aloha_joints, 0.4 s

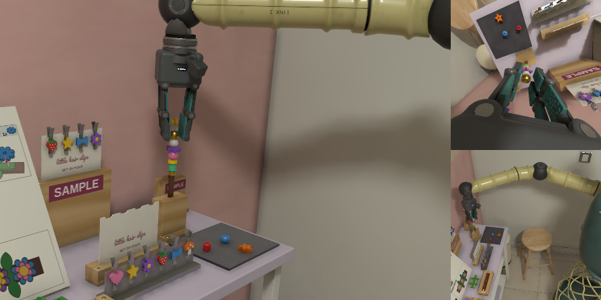R joints 98 -6 80 51 103 87 -111, 878 243 216, 0 0 -100, 22 98 0, 23. Torso joints 632. Camera -65 674 435, 84 -49 -24, -48 -87 8
[1.715, -0.100, 1.393, 0.898, 1.800, 1.512, -1.941, 0.21, 0.632]

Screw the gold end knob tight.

[1.715, -0.101, 1.393, 0.895, 1.799, 1.514, -1.955, 0.09, 0.632]
